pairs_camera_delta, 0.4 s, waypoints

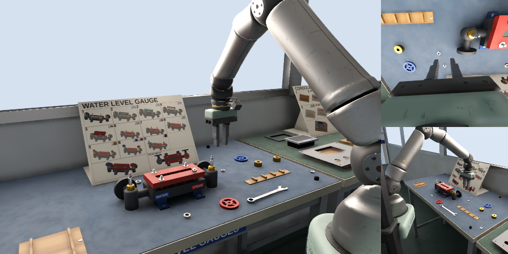R 108 54 979, 1 97 23, -84 13 -53, 28. Camera 1262, 0 -97 -24

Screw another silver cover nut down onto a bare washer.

position x=+15 y=+49 z=+36 rotation rx=+0.6 ry=-0.8 rz=-0.2
